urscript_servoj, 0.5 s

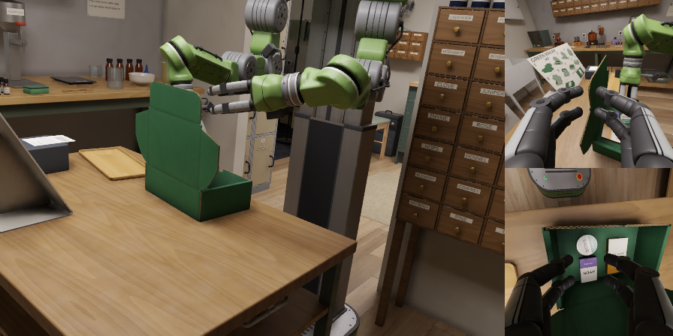R joints -12 -5 82 27 56 -122 -27, 543 -37 956, 4 25 -97, 11 96 26, 45, tips 18 -30 147, 18 30 147, -18 31 147, -18 -30 147. L joints 21 18 66 16 117 -122 44, 639 152 1134, 24 -93 -28, -97 -22 -10, 18, tips 18 17 146, 18 -16 146, -18 -17 146, -18 17 146. Torso joints 744. Base. Camera 1289 774 1277, -75 -60 -30, -64 76 9
servoj([-0.2107, -0.0877, 1.4283, 0.4793, 0.9834, -2.1360, -0.4632]) # right
rq_move(165) # right
set_thumb([0.018, -0.030, 0.147]) # right
set_index([0.018, 0.030, 0.147]) # right
set_middle([-0.018, 0.031, 0.147]) # right
set_ring([-0.018, -0.030, 0.147]) # right
servoj([0.3600, 0.3174, 1.1480, 0.2780, 2.0450, -2.1317, 0.7711]) # left
rq_move(219) # left
set_thumb([0.018, 0.017, 0.146]) # left
set_index([0.018, -0.016, 0.146]) # left
set_middle([-0.018, -0.017, 0.146]) # left
set_ring([-0.018, 0.017, 0.146]) # left
set_torso([0.744])
set_base([0.000, 0.000, 0.0000])

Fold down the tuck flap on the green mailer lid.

servoj([0.0098, -0.2526, 1.4956, 0.5548, 1.1424, -2.1688, -0.6345]) # right
rq_move(243) # right
set_thumb([0.018, -0.012, 0.142]) # right
set_index([0.018, 0.005, 0.140]) # right
set_middle([-0.018, 0.006, 0.140]) # right
set_ring([-0.018, -0.005, 0.140]) # right
servoj([0.2685, 0.2403, 1.1645, 0.3335, 1.9538, -1.9951, 0.7159]) # left
rq_move(241) # left
set_thumb([0.018, 0.014, 0.146]) # left
set_index([0.018, -0.011, 0.145]) # left
set_middle([-0.018, -0.011, 0.145]) # left
set_ring([-0.018, 0.012, 0.145]) # left
set_torso([0.743])
set_base([0.000, 0.000, -0.0001])
